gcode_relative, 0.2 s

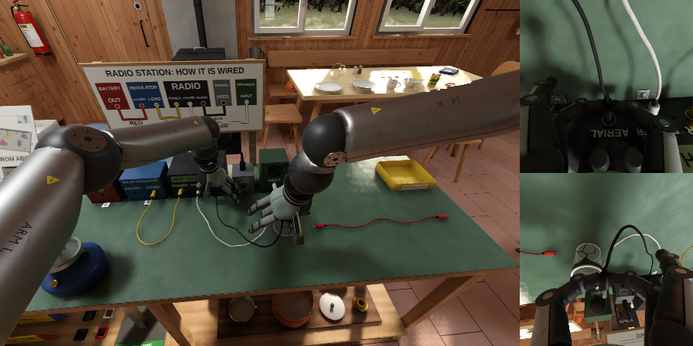R 503 -96 155, 34 12 -93, -9 99 9, 7, tips 0 -16 129, 23 78 145, 0 9 131, -23 77 145. L 717 95 41, 14 -3 -99, 17 99 0, 8, tips 0 15 128, 23 -77 145, 0 -10 130, -23 -77 145. Base. Camera 139 -8 615, 77 -7 -64, -9 -100 0

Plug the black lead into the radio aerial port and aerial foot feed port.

T1 G91 G1 X0.4 Y0.1 Z-0.2 A0.0 B0.0 C0.0 S0.0
T1 M100 (middle) 0.0 1.0 1.0
T2 G91 G1 X5.9 Y-0.3 Z-0.9 A0.0 B0.3 C-1.0 S0.0
T2 M100 (thumb) 0.0 -3.0 -2.0
T2 M100 (middle) 0.0 4.5 -3.0
